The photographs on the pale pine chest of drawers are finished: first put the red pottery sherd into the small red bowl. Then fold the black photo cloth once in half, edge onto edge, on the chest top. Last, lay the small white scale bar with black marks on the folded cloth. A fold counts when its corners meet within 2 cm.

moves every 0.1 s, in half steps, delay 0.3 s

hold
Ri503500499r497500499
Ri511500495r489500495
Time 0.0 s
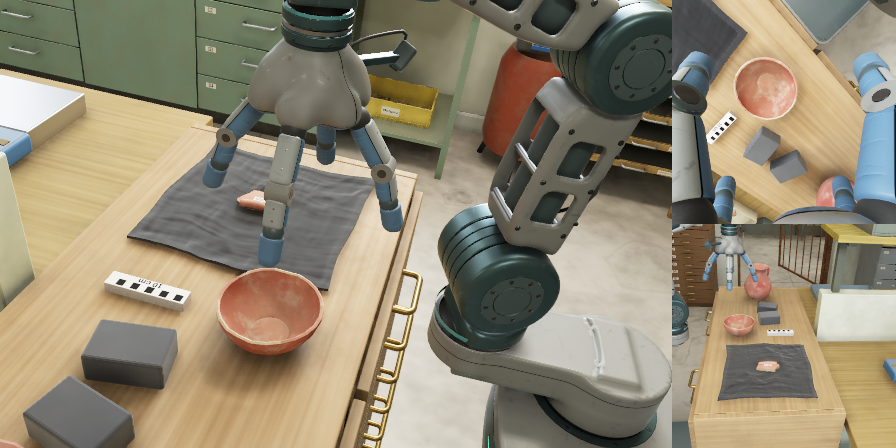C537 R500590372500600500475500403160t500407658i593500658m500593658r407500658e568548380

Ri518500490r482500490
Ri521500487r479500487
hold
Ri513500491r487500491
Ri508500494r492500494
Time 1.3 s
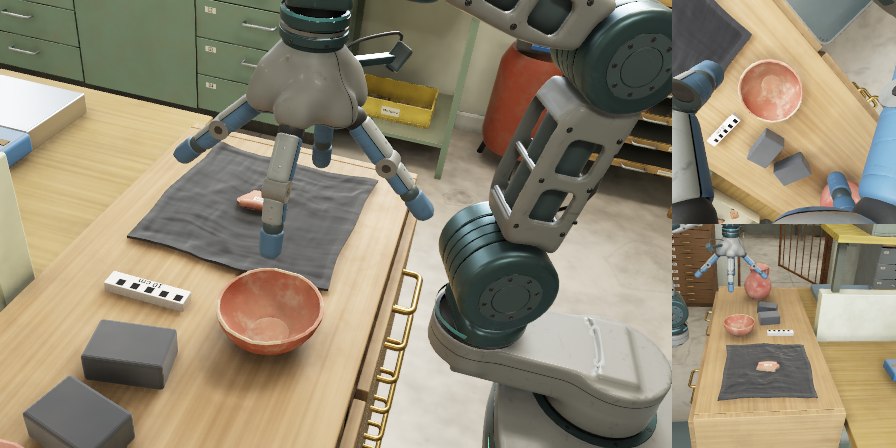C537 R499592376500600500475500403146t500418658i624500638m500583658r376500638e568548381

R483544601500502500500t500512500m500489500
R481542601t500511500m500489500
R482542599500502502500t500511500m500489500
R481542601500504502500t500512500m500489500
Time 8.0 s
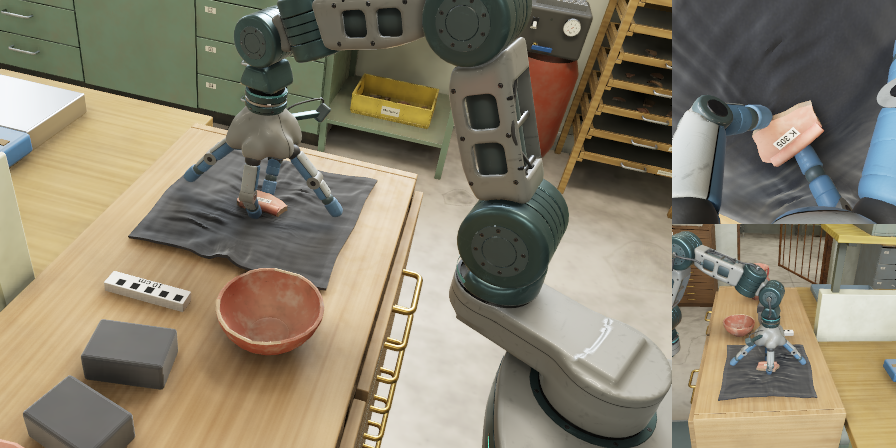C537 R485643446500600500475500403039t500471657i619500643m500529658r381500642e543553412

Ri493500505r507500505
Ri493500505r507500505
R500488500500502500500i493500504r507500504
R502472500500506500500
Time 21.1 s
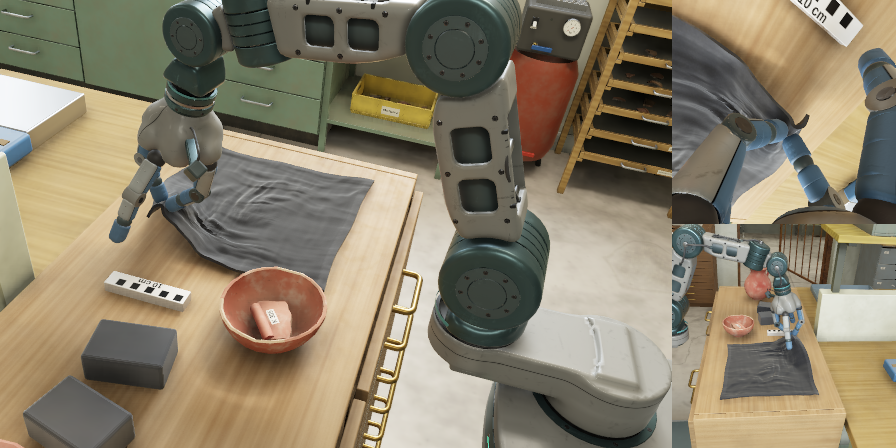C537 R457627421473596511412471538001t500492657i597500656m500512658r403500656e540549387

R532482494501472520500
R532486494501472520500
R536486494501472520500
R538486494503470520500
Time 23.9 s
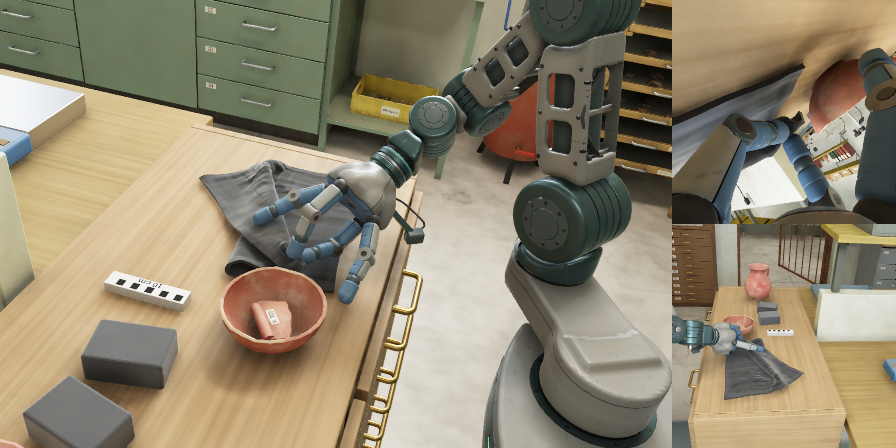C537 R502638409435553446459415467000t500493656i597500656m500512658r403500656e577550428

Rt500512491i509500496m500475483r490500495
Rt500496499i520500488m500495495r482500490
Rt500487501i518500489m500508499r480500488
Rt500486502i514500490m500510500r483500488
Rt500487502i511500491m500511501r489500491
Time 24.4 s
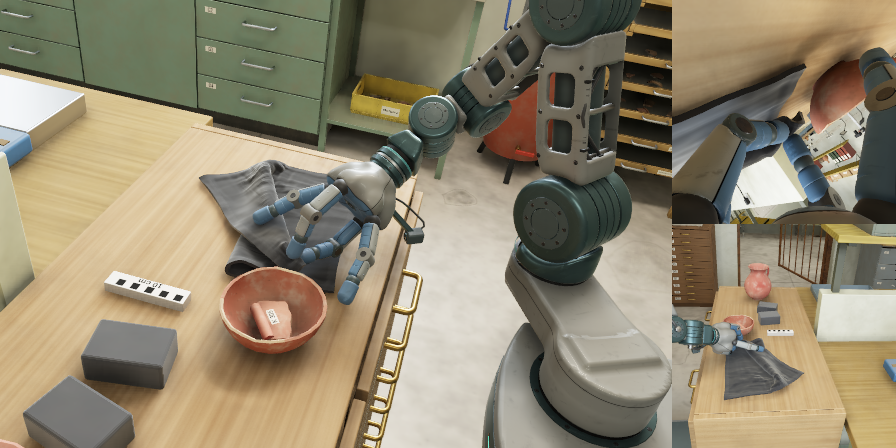C537 R502638409435553446459415466000t500493656i599500655m500512658r401500655e577550428

Rt500496501i509500493m500505501r493500494
Ri506500495r496500496
Rm500499500
hold
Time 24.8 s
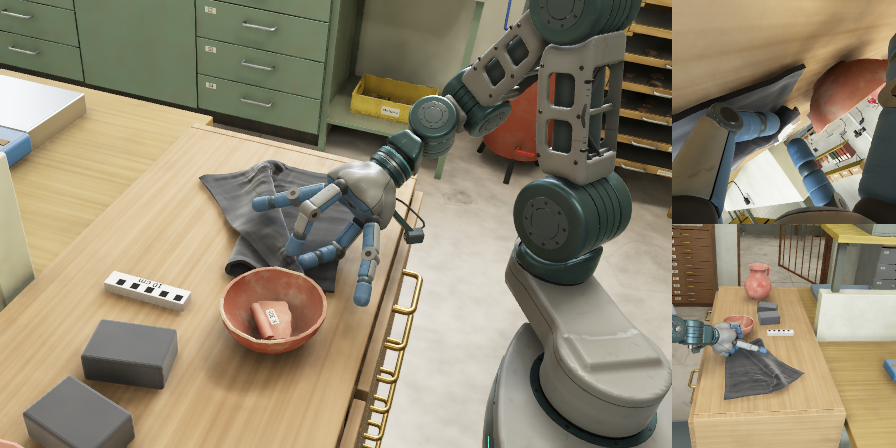C537 R502638409435553446459415466021t500479657i618500643m500520657r380500642e577550428

hold
R508486507t500499500m500501500
R517470515e537494488
R523454520502500496500e556490474
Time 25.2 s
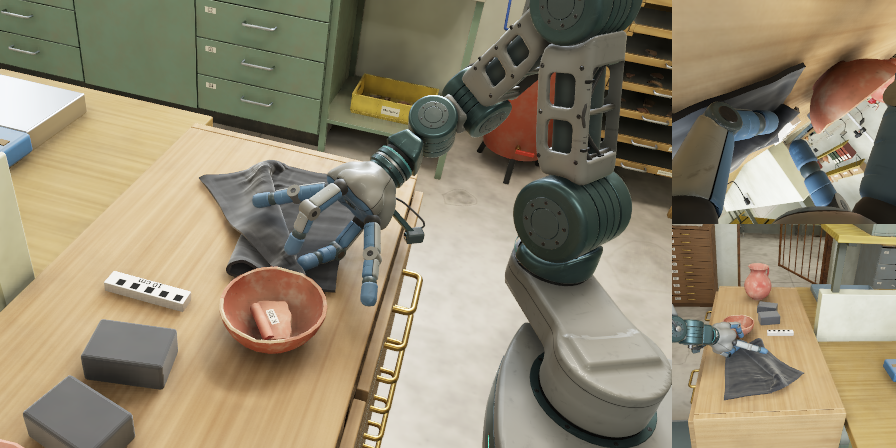C537 R502638409435553446459415466023t500479658i624500638m500521657r376500638e577550428

R521442519507500490500e561488458
R500438526513502483500e541488451
R480444537518504475500e511492461
R457462549520504471500
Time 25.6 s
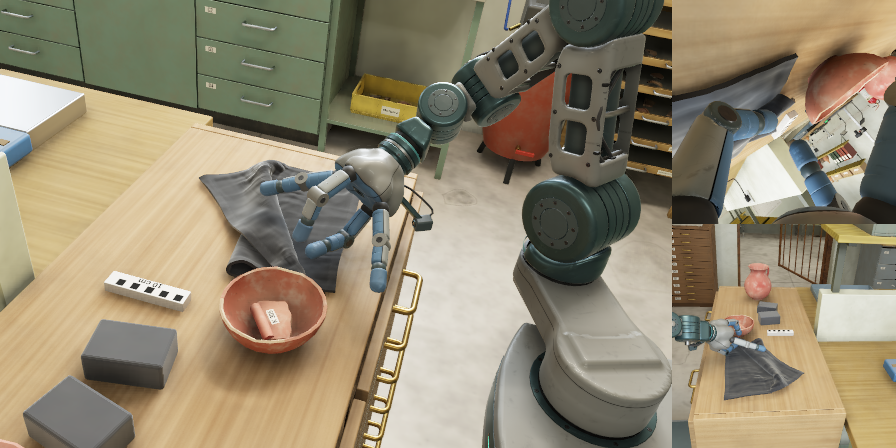C537 R506631412436555447457417465024t500478658i624500638m500522657r376500638e587548422

R444482558520504471500
R435494568520504471500
R431496574522504471500
R429496574522504471500
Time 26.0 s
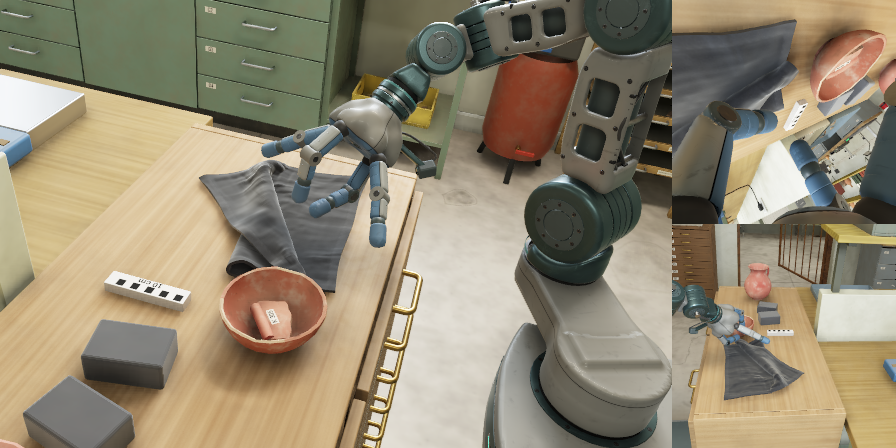C537 R501621422447573457442431456025t500478658i624500638m500522657r376500638e584547418

R429498572522506469500
R433502568524506469500
R438508566524504471500
R439518570522504473500
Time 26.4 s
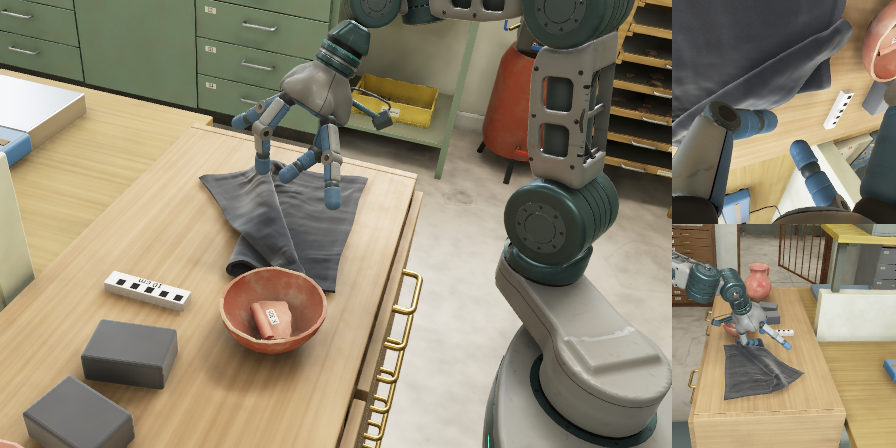C537 R489620435461587469429450450025t500478658i624500638m500522657r376500638e570549423

R439530576520504473500
R443538574520504473500
R452536563520502475500e396568499
R465524546515502481500e422556493
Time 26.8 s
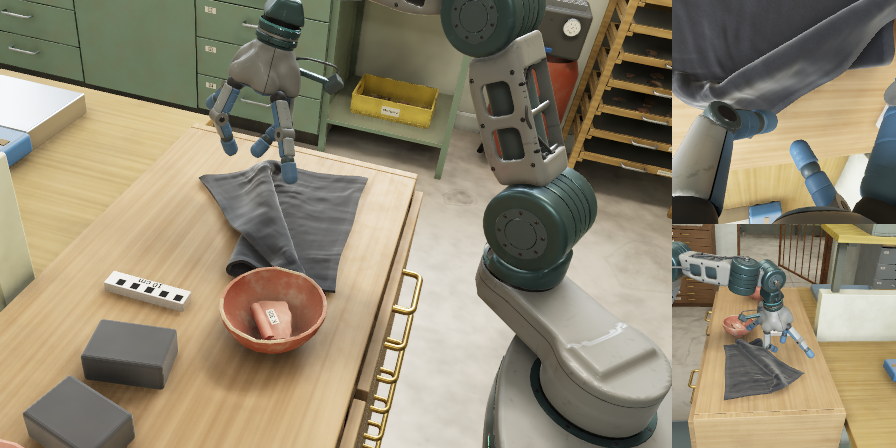C537 R476622451480597485419475446025t500478658i624500638m500522657r376500638e548557429

R474516530511502487500e448546499
R487506521
hold
hold
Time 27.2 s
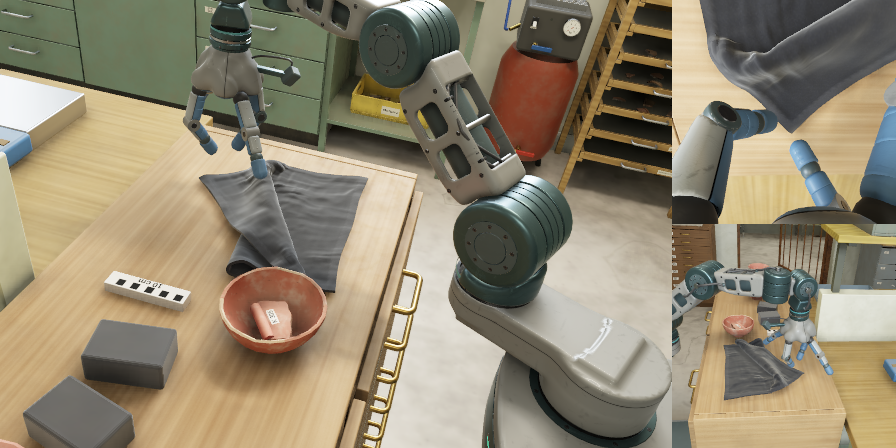C537 R466630464499600498415498447025t500478658i624500638m500522657r376500638e526572431

hold
hold
hold
R502512494500504500500
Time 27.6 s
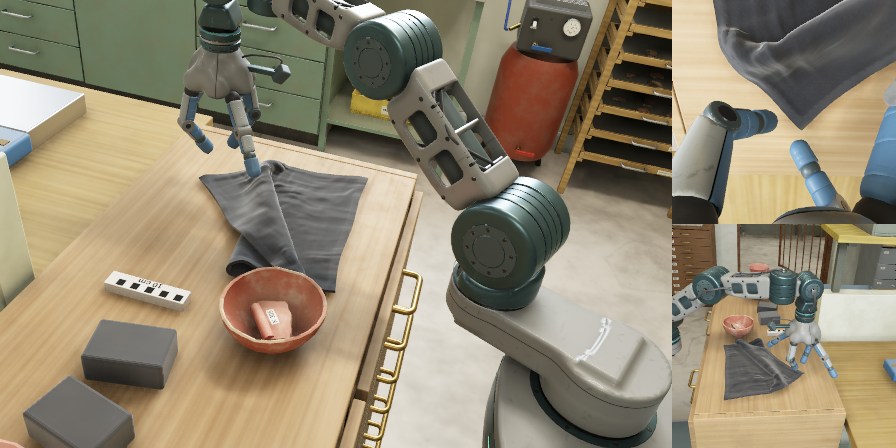C537 R465630466500600500415500447025t500478658i624500638m500522657r376500638e524574431

R505526488500508500500
R507540484500512500500
R509546481498514500500
R507544484498510500500
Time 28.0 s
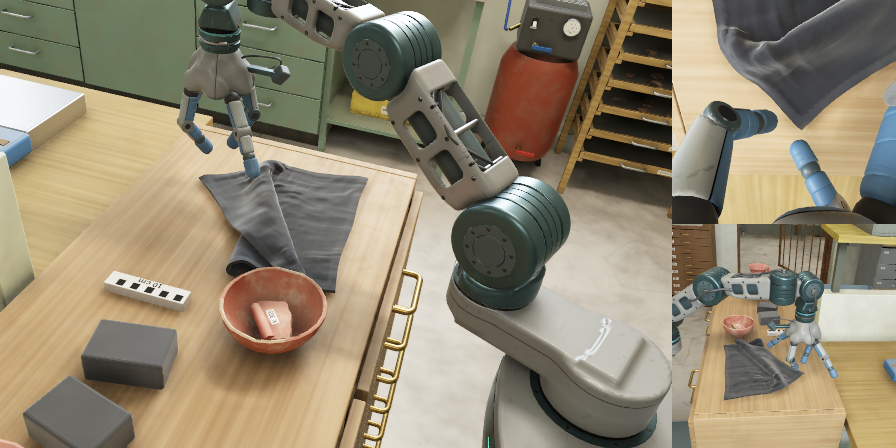C537 R465632466500600500414500449025t500478658i624500638m500522657r376500638e524577434

R507536490
R504528494
R502520496e505516510
Re508508507
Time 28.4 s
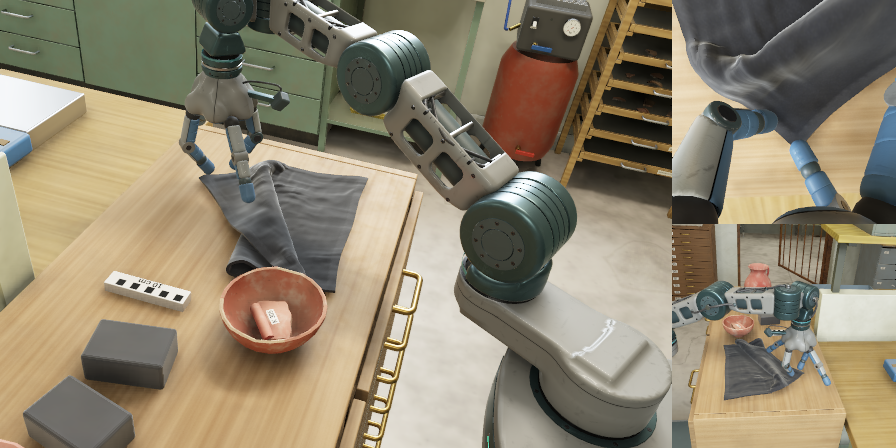C537 R467641463500600501410500455025t500478658i624500638m500522657r376500638e523586439

R500506498
hold
Rm500500501
hold
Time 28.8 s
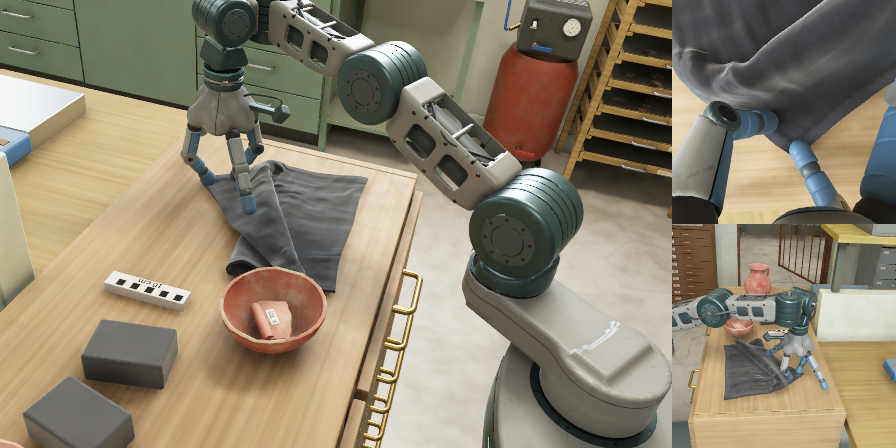C537 R467643462500600500410500455024t500479657i624500638m500521657r376500638e524588441

hold
Rm500501501
hold
R498508500t500505500m500495500
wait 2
Rt500504500m500495500
R500506498t500504500m500496500
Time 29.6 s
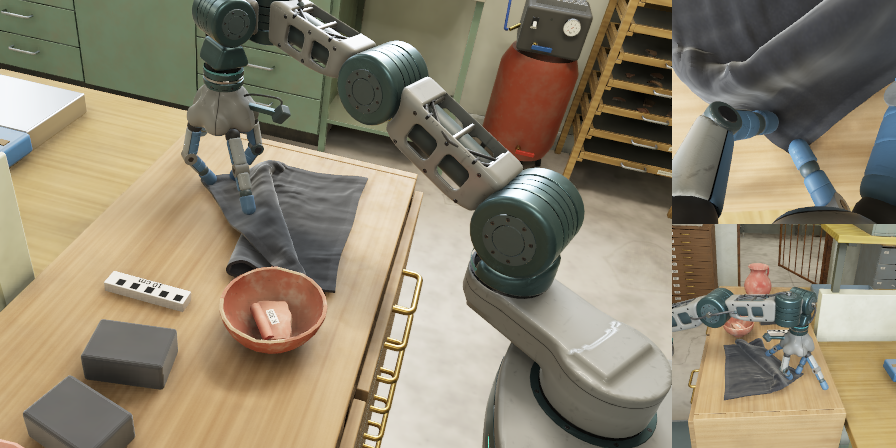C537 R467643462500600500411500455017t500482657i624500638m500518657r376500638e524587441

Rt500504500m500496500
R500508500t500504500m500496500
Rt500504500m500496500
R498508500t500503498m500494497
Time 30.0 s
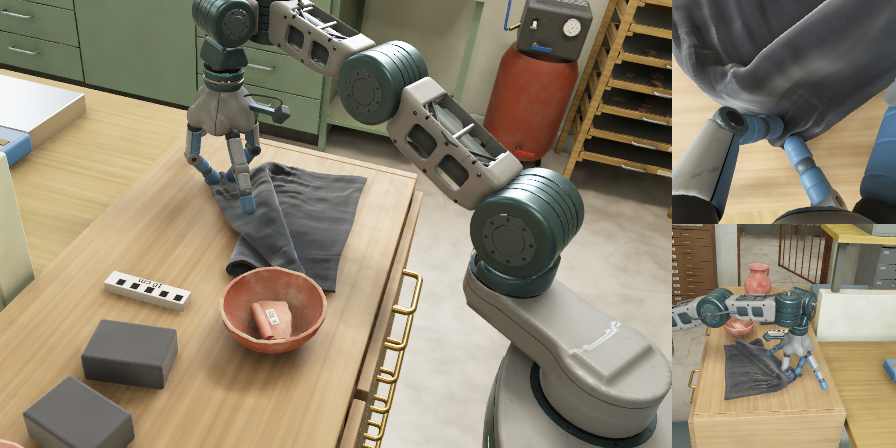C537 R467644462500600500410500455009t500486657i624500638m500514657r376500638e524587441

R498508500t500513492i496500504m500479487r505500504
Rt500522486i493500506m500467476r507500506
Rt500523485m500466474
Rt500522486i493500505r507500505
Ri493500505r507500505
Ri493500505r507500505
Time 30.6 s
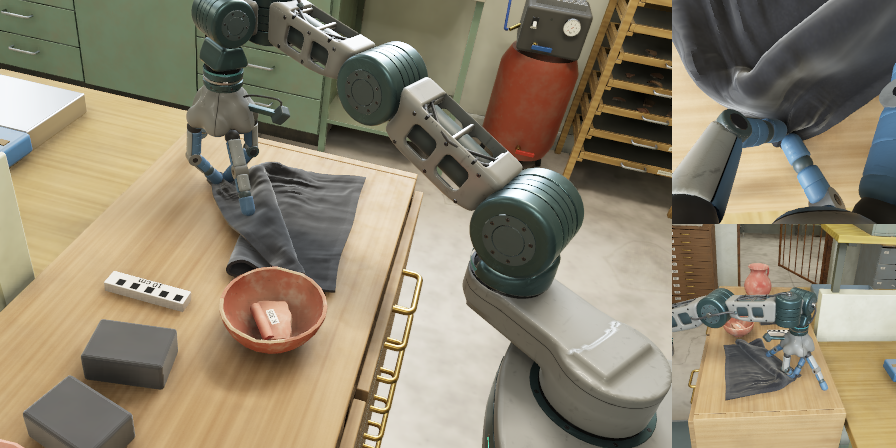C537 R467644462500600500411500455000t500491655i620500642m500510656r381500642e524588441

Ri493500505r507500505
Ri493500505r507500505
Ri493500504r507500504
R502500500498502502500i493500504r507500504
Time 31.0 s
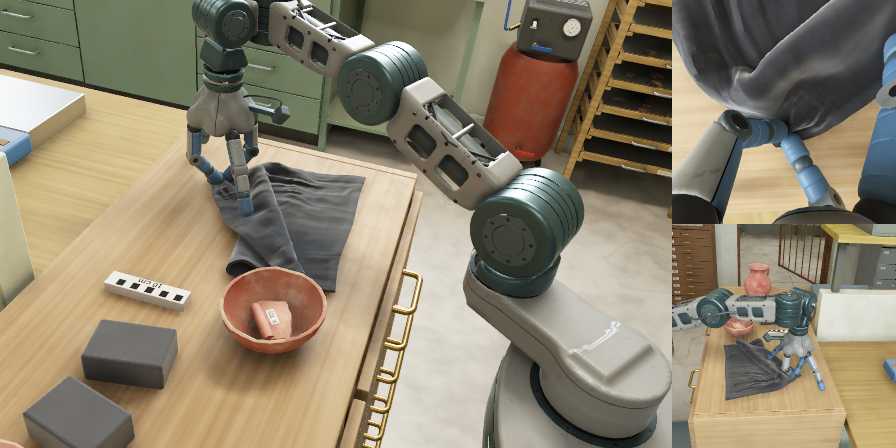C537 R467644462500600500411500455000t500491655i613500647m500509656r387500647e524588441

R506494500498502506500i493500504r507500504
R512484501495502512500i493500504r507500504
R514476501493504514500i494500503e545486519
R516472501491504515500e553484519
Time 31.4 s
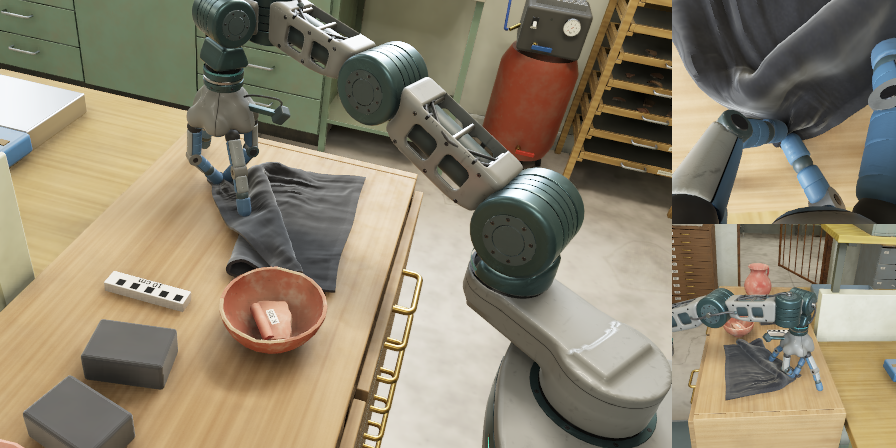C537 R467644462499600499410498456000t500491655i605500652m500509656r396500653e525587442

R518470499491504517500e555488518
R516474499491504517500r501500500e549492517
R516476501493504516500i499500500e543494515
R512480501493502512500e533494510
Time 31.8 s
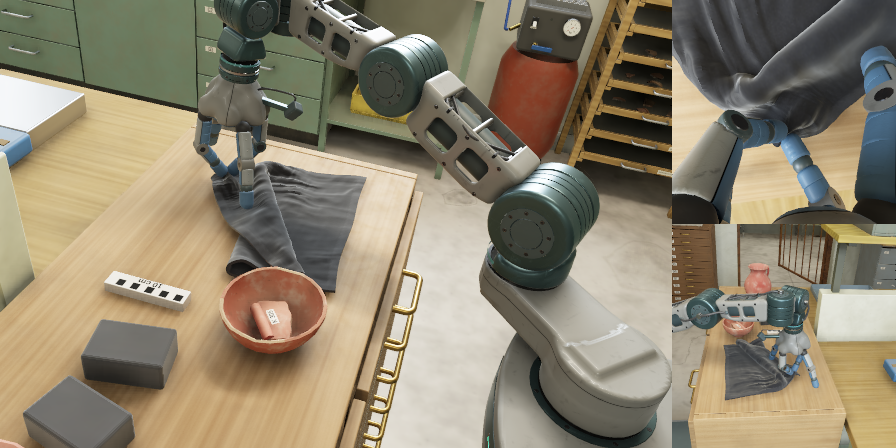C537 R470638462488599495410487459000t500491655i598500656m500510656r402500656e535585446

R508486499495502508500e524494506
Re514498501
R502498500498500502500
hold
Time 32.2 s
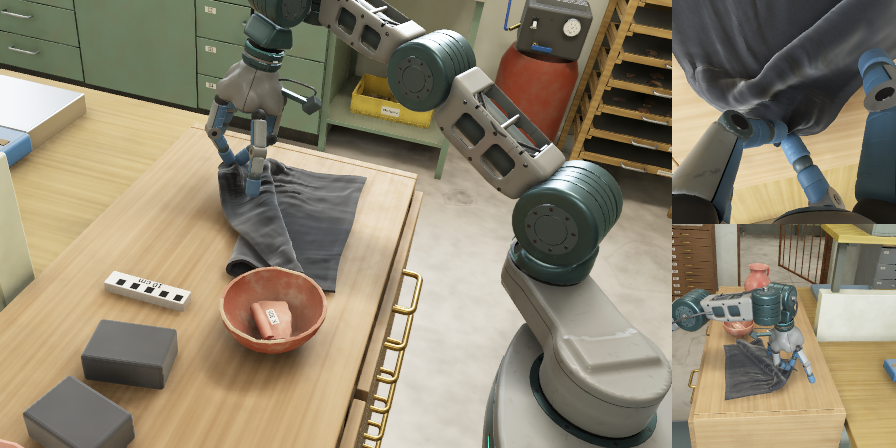C537 R473633462478597491411476462000t500491655i597500656m500510656r403500656e543584448

hold
hold
R498500500e506498496
Re517490491
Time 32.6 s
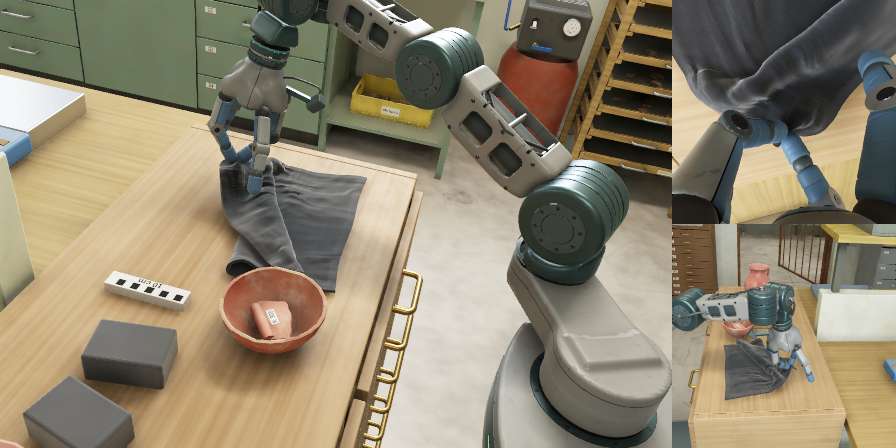C537 R473633462476597490411474462000t500491655i597500656m500510656r403500656e544583448

Re525482486
Re527476482
Re525472480
Re519466479
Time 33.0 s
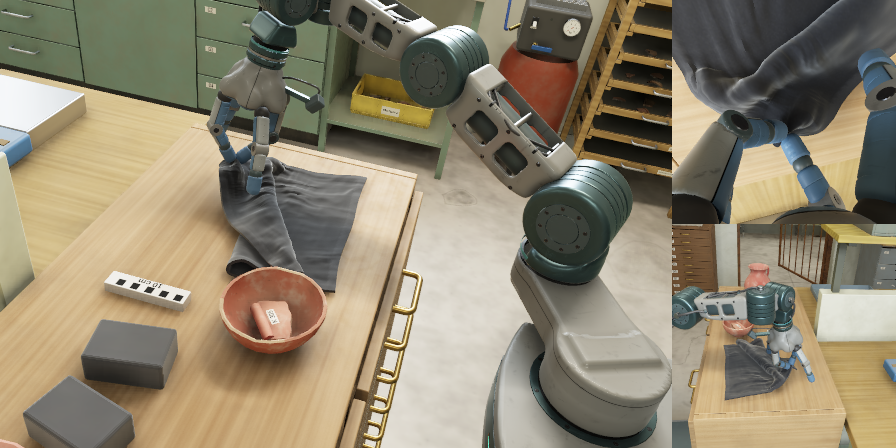C537 R473633462477597489411474462000t500491655i597500656m500510656r403500656e545582447

Re515466479
Re512462477
Re506456474
R500498500e502456474
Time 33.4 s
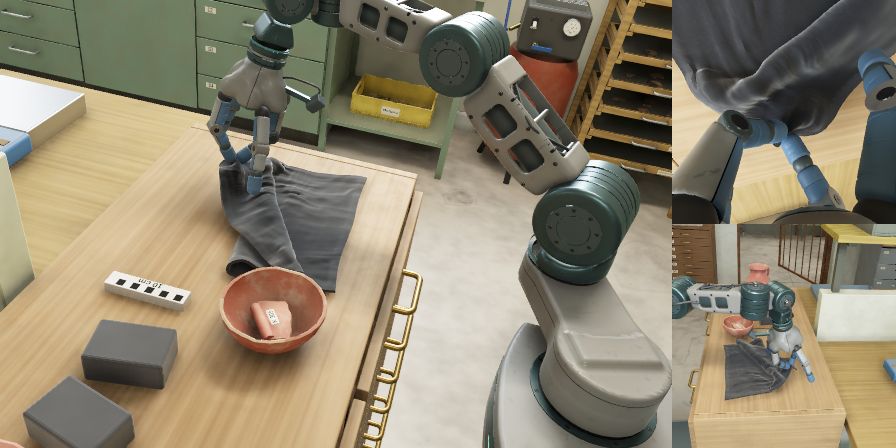C537 R473633462477597489411474462000t500491655i597500656m500510656r403500656e550574442

R510498499500502506500e519464481
R524496498497506512500
R542494497495508522500
R553492493492510530500
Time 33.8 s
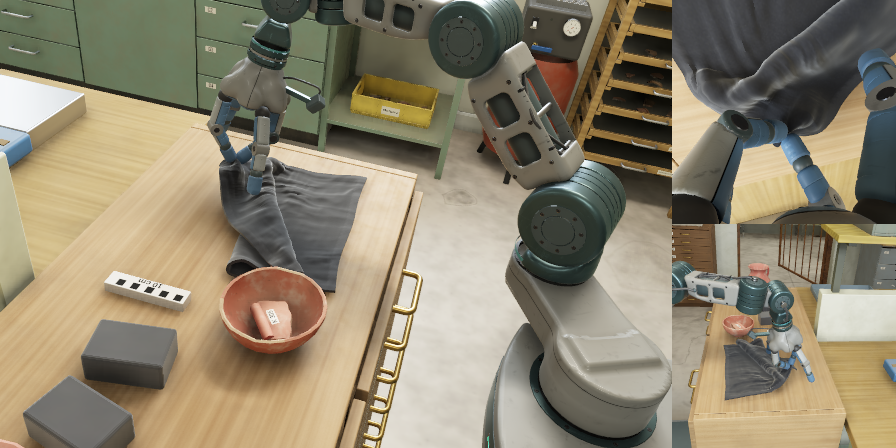C537 R473633462475596489411473463000t500491655i597500656m500510656r403500656e552565438

R559492492490512533500
R561492492490512533500
R561494490490512533500
R561494490488512533500
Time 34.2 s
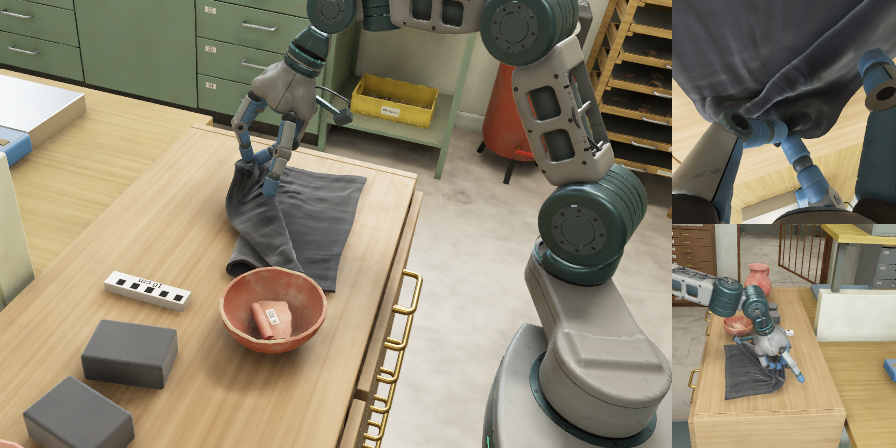C537 R483632461456589487416454471000t500491655i597500656m500510656r403500656e571558435

R557494494488512533500
R552496495490512533500
R554498498492518530500
R560498500494524524500
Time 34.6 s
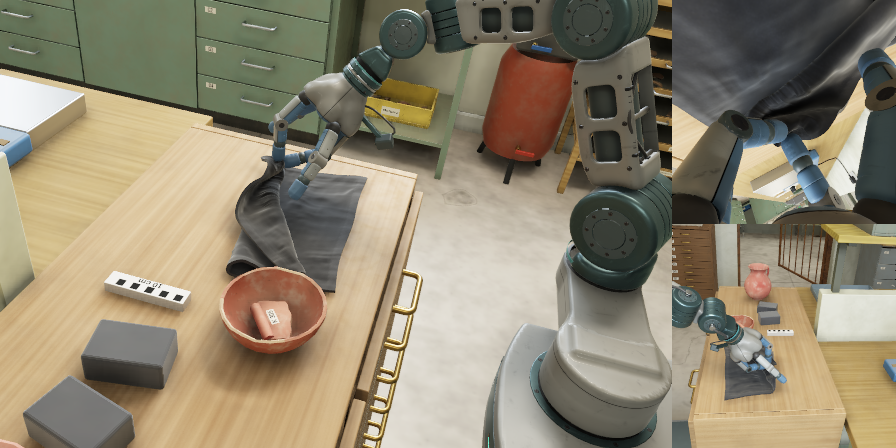C537 R495630459434574486428433483000t500491655i597500656m500510656r403500656e590554432

R560500504499530518500
R554504506499532514500
R549508511499532512500
R547514521499530512500
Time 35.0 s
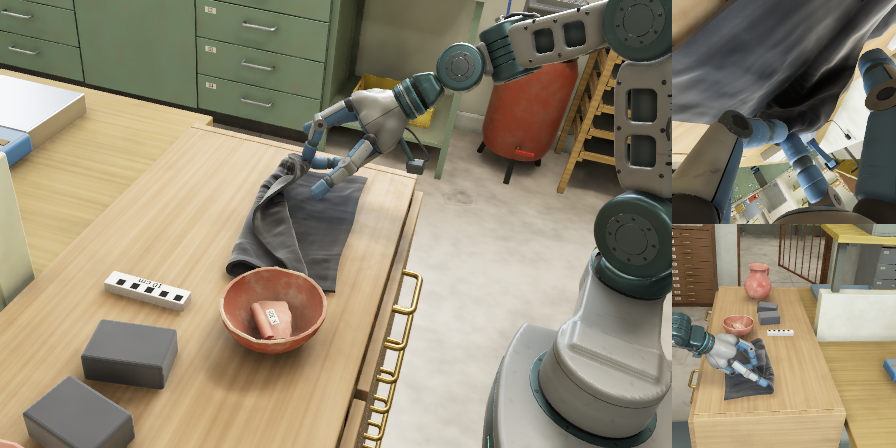C537 R506629459421561495439421495000t500491655i597500656m500509656r403500656e600552428

R548524533499520508500
R549534545500508502500
R541534545
R526526532e508520531
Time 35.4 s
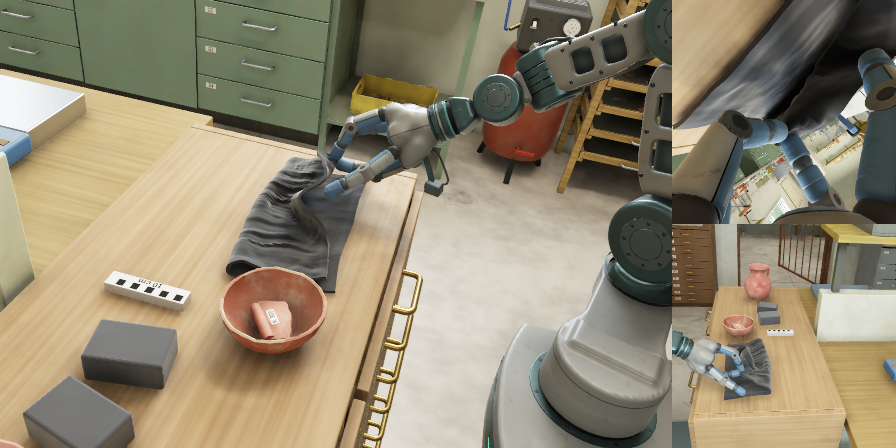C537 R516632463416553513447415508000t500491655i597500656m500509656r403500656e609550421

R513514517
hold
hold
hold
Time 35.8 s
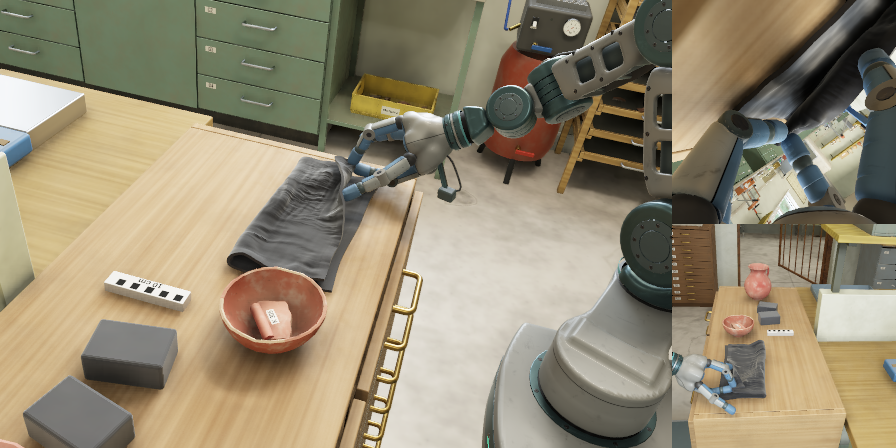C537 R524638472417553514448415509000t500491655i597500656m500509656r403500656e611554428

hold
Rt500519487i502500499m500469476r499500499
Rt500510493i510500495m500481487r490500495
Rt500495500i517500490m500501498r482500489
Rt500489502i521500487m500511501r479500487
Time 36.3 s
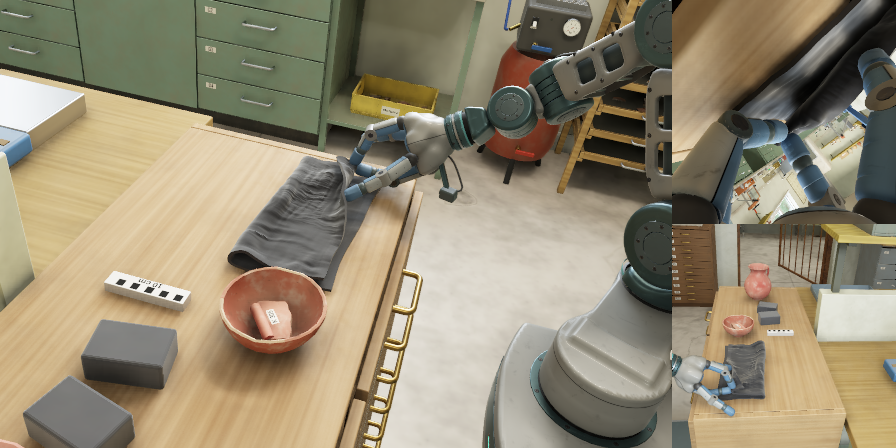C537 R524638472417553514447415509000t500491655i597500656m500509656r403500656e611553428

Rt500488503i518500487m500512502r482500487
Ri513500490m500512503r488500490
Rt500497501m500505502
Rr497500497
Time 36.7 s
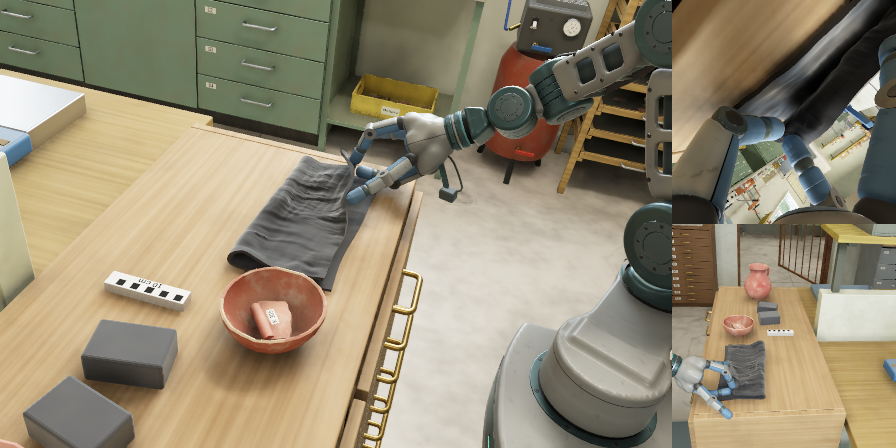C537 R524638472417553514447415509010t500485656i614500646m500514655r385500646e611553428

Rm500499500
Rr500500501
hold
Rr499500500
hold
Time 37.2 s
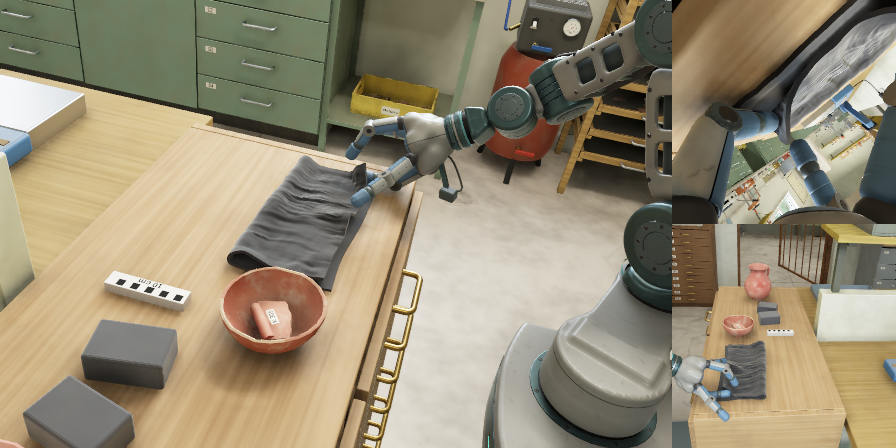C537 R524638472417553514447415509023t500479658i624500638m500521658r376500638e611553428

R504496498t500499500m500501500
R514484497
R522468495
R528452496500496494500
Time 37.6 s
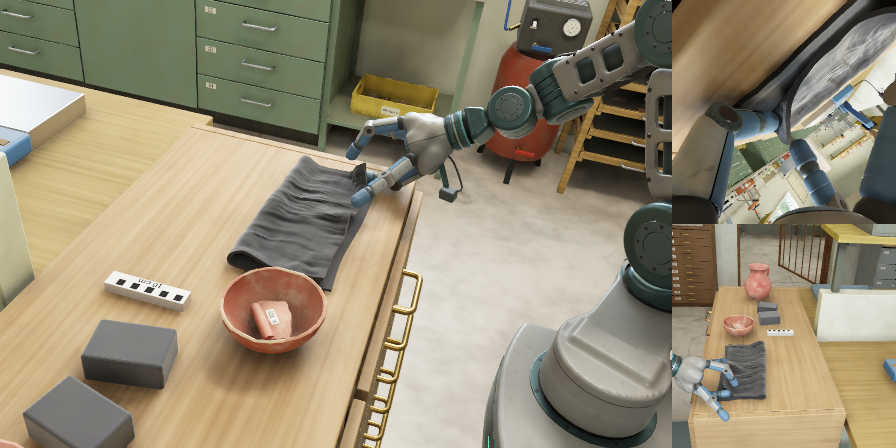C537 R524638472417553514447415509023t500479658i624500638m500521658r376500638e611553428

R519442491503492488500t500491500m500509500
R497434484503488480500t500479500m500521500
R476438474504484474500t500480500m500521500
R460454467506482470500
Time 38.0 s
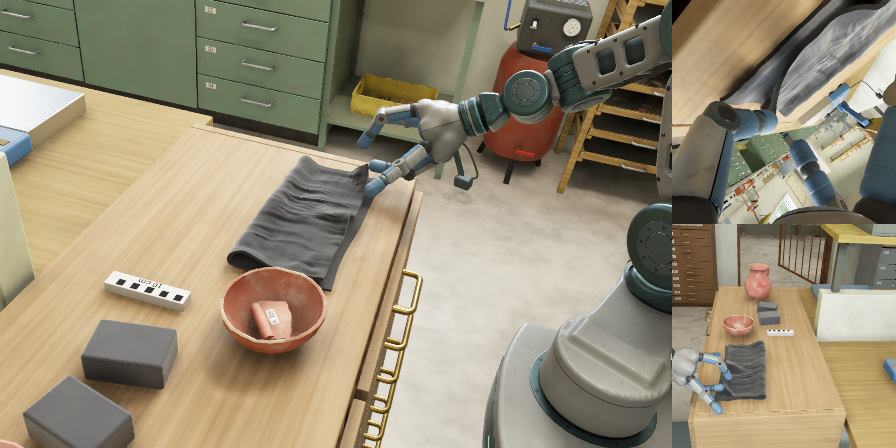C537 R529628470418556513444418507027t500477658i624500638m500523658r376500638e617550420

R448470461506480470500
R437476452506480470500
R429476445506482468500
R428476443506482468500
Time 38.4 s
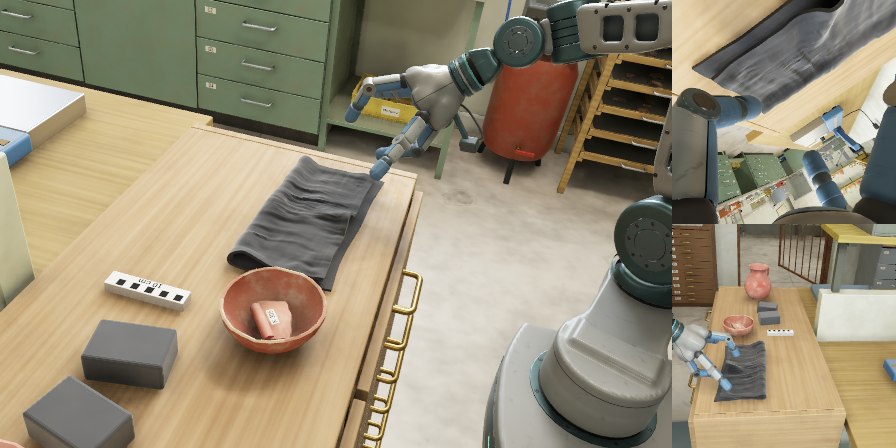C537 R522619463431572505428431496067t500457658i624500638m500543658r376500638e614547414

R429478445504482470500
R437480452504482474500
R447484458503486478500
R462488469503490484500
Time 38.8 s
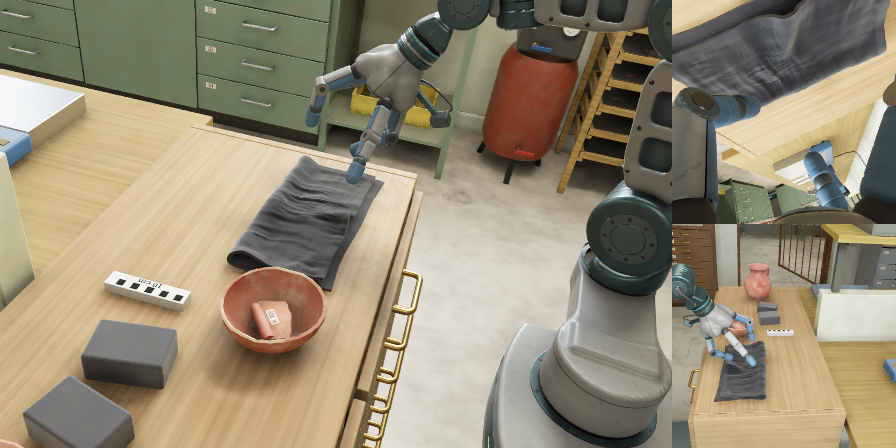C537 R508614451448586500416449482068t500457658i624500638m500544658r376500638e602547416

R475494480503494490500
hold
R498498498
hold
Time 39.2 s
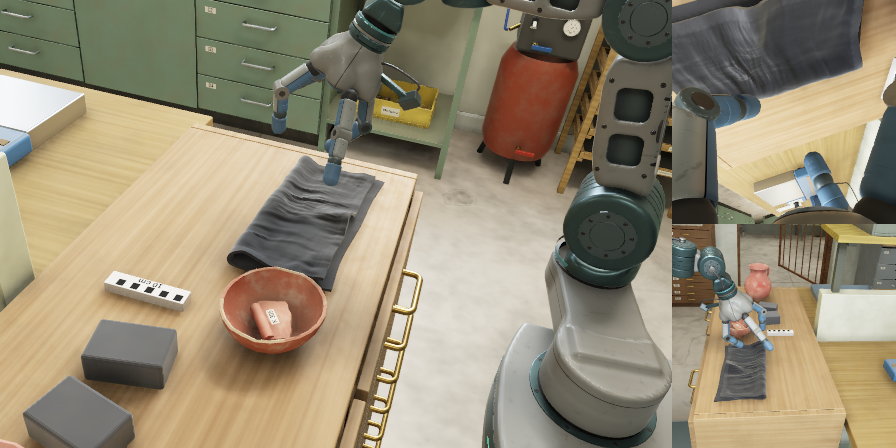C537 R499611444460592498412461474068t500457658i624500638m500544658r376500638e591548418

R500500500
R504504504500500498500t500510500m500490500
R515510513500502494500t500513500m500487500
R528518526499506488500t500513500m500487500
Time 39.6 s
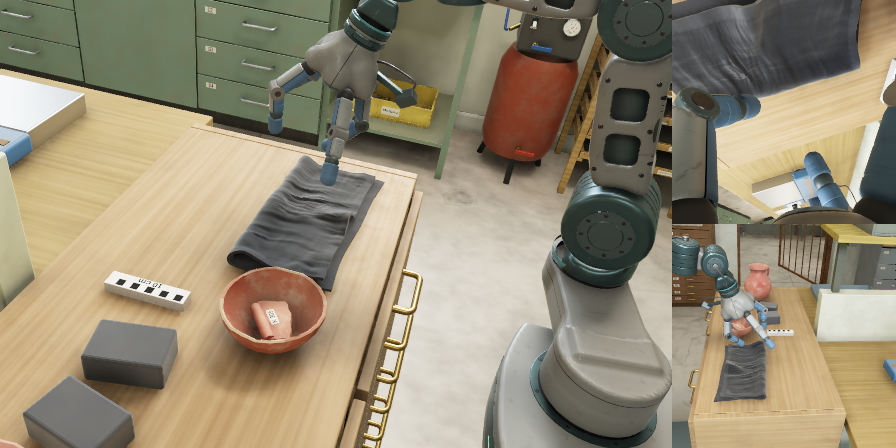C537 R499611444460592498412461474068t500457658i624500638m500544658r376500638e591548418

R542526539499508482500t500503499m500496499r501500500
R549532547499510478500t500510496i497500503m500485494r502500502
R553536552497512478500t500503499i501500500m500496499r501500500
R555540552498512476500t500511497i496500503m500485495r504500503
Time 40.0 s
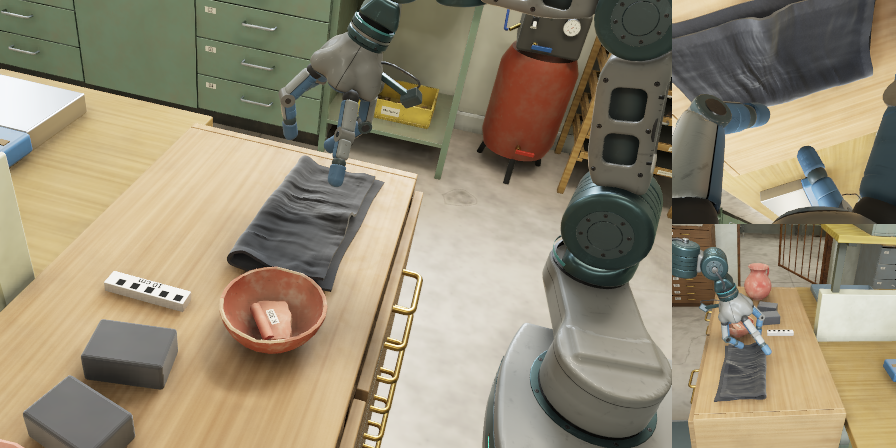C537 R505615449468595499408468477043t500470658i624500638m500531658r376500638e590548419

R551542549500514474500t500514494i495500504m500479490r507500506e485512521
R547546543500514474500t500497502i501500499m500503503r498500499
R544550539499510478500m500510505r497500498
R534548534501508482500r495500496
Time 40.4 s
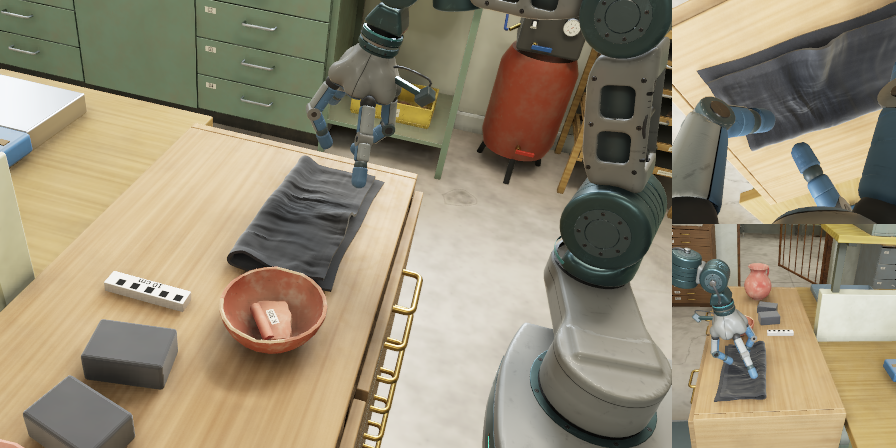C537 R517624460485599500402485487018t500480654i621500641m500518653r380500641e588550424

R525538524501506486500
R513526513501504492500t500499500
R506512504500502496500
hold
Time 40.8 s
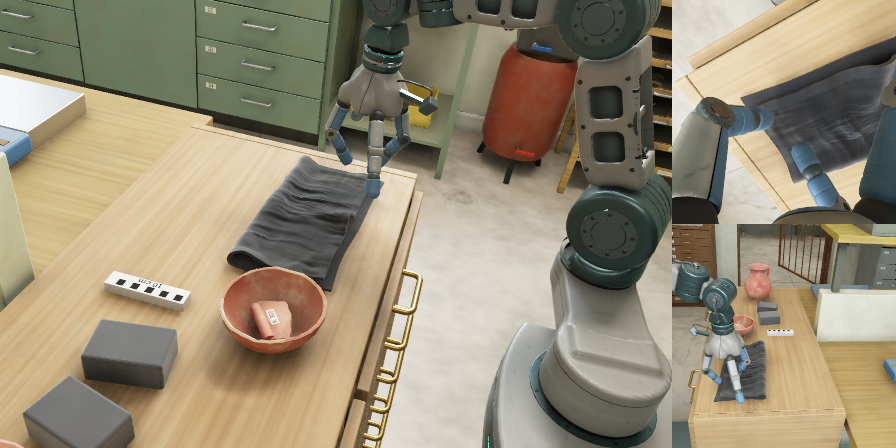C537 R525633467498600500400498493035t500472658i623500639m500526657r376500638e584552427

hold
hold
R502514500
R504528500
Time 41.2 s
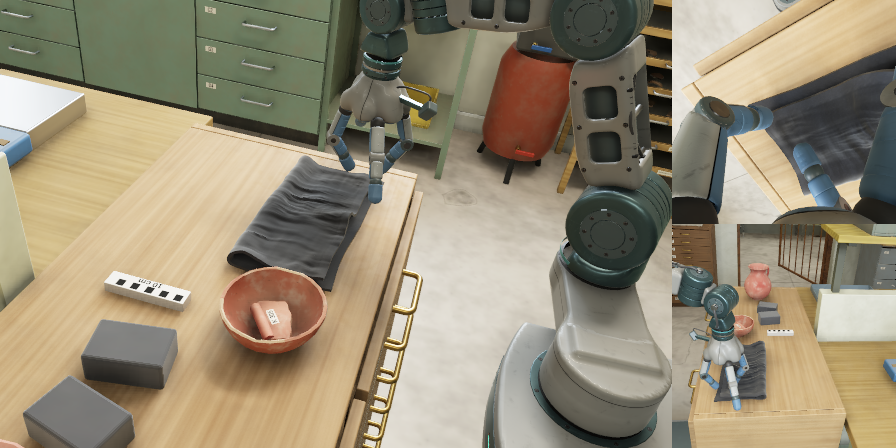C537 R526635468500600500400500494036t500472657i623500639m500527657r376500638e583553428

R504532500
R502526500
R500516498
hold
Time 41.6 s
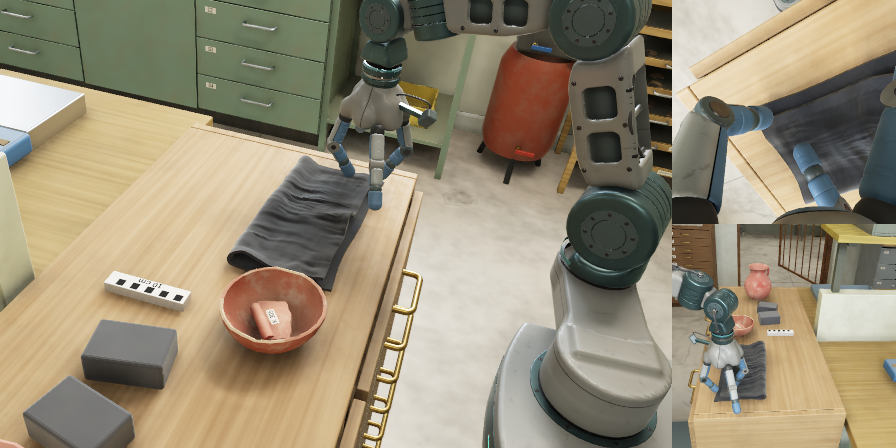C537 R526639468500600500400500494036t500472657i623500639m500527657r376500638e582553428

hold
hold
R500502500
hold
hold
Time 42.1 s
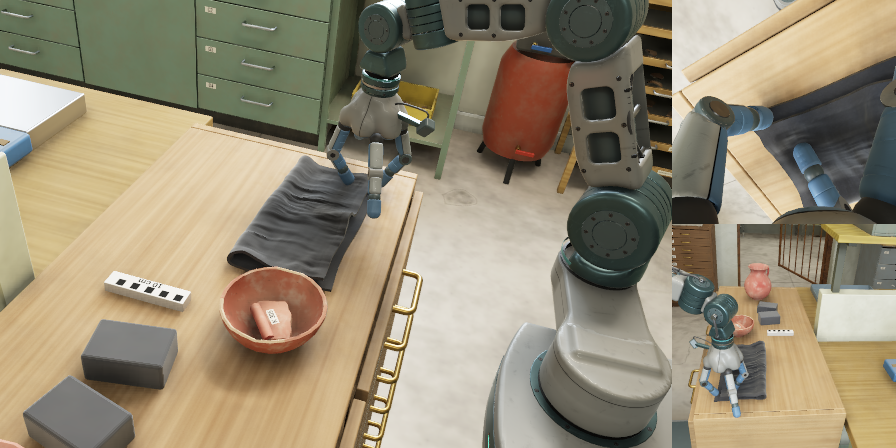C537 R526642468500600500400500494036t500472657i623500639m500527657r376500638e582554428

Rt500505500m500495500
R498500500
R494500500m500495500
R494500500t500505500m500495500
R494500500t500505500m500495500
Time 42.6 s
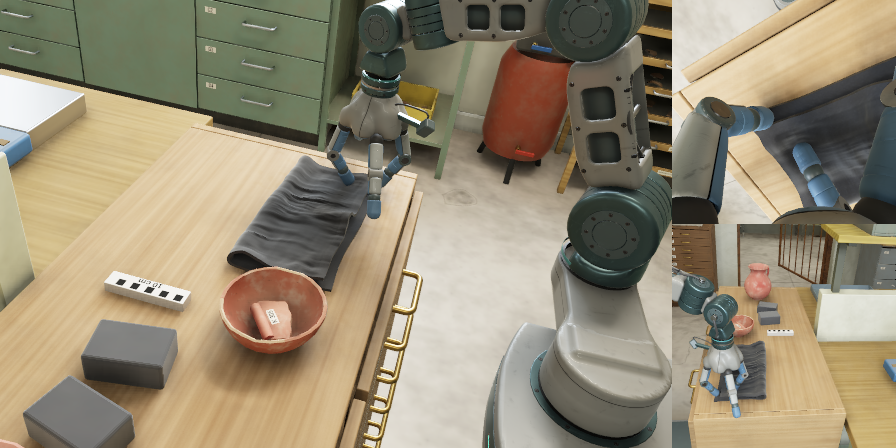C537 R526642468500600500400500494030t500476657i623500639m500524658r376500638e582554429

R494500500t500505500m500495500
R492500499t500505500m500495500
R492500499t500505500m500495500
R494500500t500505500m500495500
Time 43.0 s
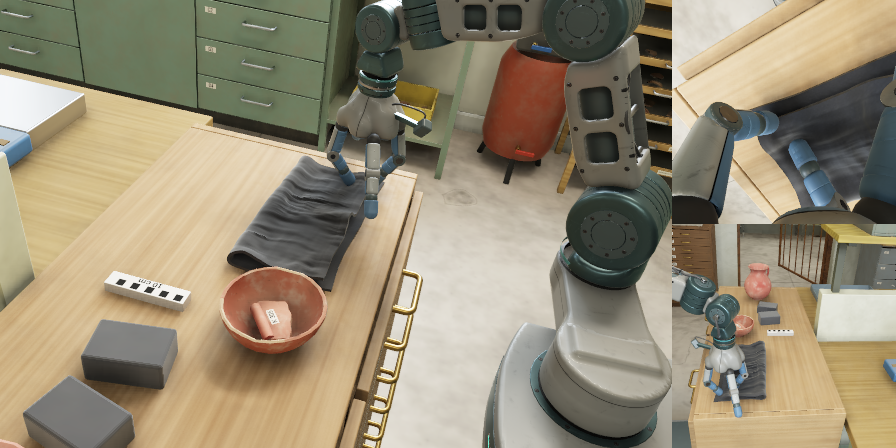C537 R525642468500600500400500494019t500481657i623500639m500519658r376500638e581554429

R494500500t500505500m500495500
R494500500t500505500m500495500
Rt500505500m500495500
Rt500505500m500494500
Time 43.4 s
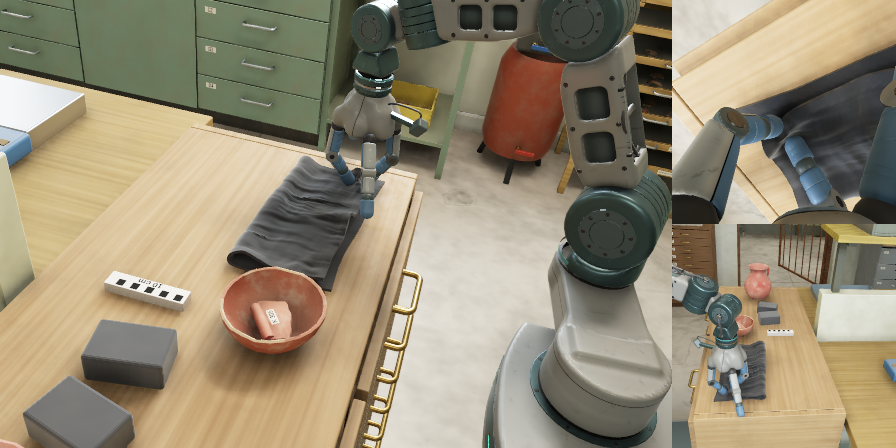C537 R523642468500600500400500494008t500487658i623500639m500514658r376500638e580554429

Rt500506499m500494499
Rt500507499m500492499
Rt500508496m500489494
Rt500518489i495500504m500474484r503500503
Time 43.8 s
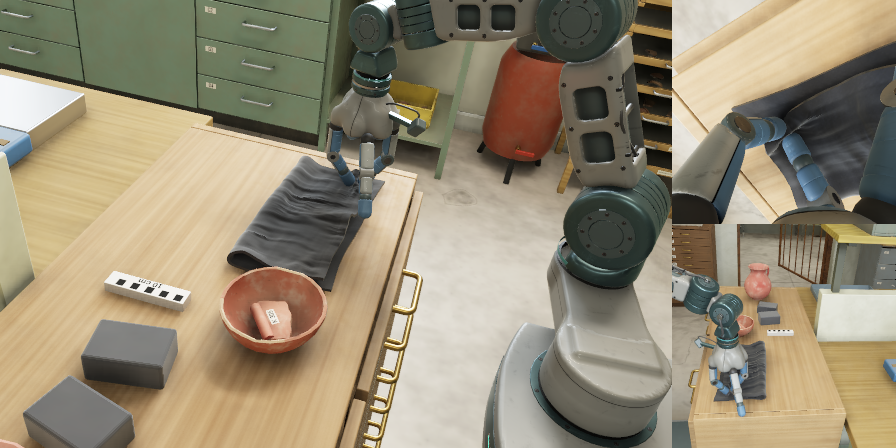C537 R523642468500600500400500494003t500490659i623500639m500511659r376500638e579554429

Rt500528481i493500506m500461470r506500505
Rt500530479m500458467r507500506
Ri493500505r507500506
Ri493500505r507500505
